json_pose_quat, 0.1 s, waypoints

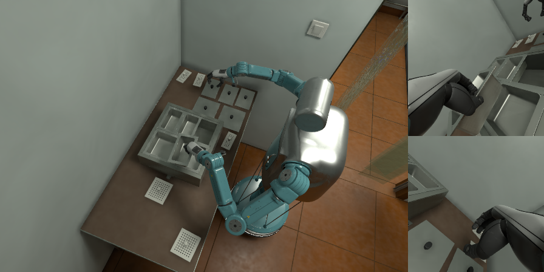R 579 -340 208, 21 0 -98, 98 0 21, 39, tips 15 19 124, 21 74 125, 4 74 125. L 525 173 234, 25 -14 -96, -88 38 -28, 0, tips 20 -45 120, 19 -58 122, 5 -52 117. Base. Camera 328 754 1426, 12 -50 -86, -93 -35 7
{"right": {"position": [0.579, -0.340, 0.208], "rotation": [0.074, 0.703, 0.703, 0.076], "gripper": 0.039, "thumb": [0.015, 0.019, 0.124], "index": [0.021, 0.074, 0.125], "middle": [0.004, 0.074, 0.125]}, "left": {"position": [0.525, 0.173, 0.234], "rotation": [0.066, -0.544, 0.827, -0.128], "gripper": 0.000, "thumb": [0.020, -0.045, 0.120], "index": [0.019, -0.058, 0.122], "middle": [0.005, -0.052, 0.117]}, "base": [0.000, 0.000, 0.000]}

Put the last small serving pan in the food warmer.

{"right": {"position": [0.578, -0.340, 0.208], "rotation": [0.074, 0.703, 0.703, 0.077], "thumb": [0.015, 0.020, 0.124], "index": [0.022, 0.074, 0.125]}, "left": {"position": [0.506, 0.095, 0.230], "rotation": [0.071, -0.548, 0.823, -0.133], "thumb": [0.019, -0.077, 0.098], "index": [0.020, -0.039, 0.112], "middle": [0.006, -0.039, 0.107]}}
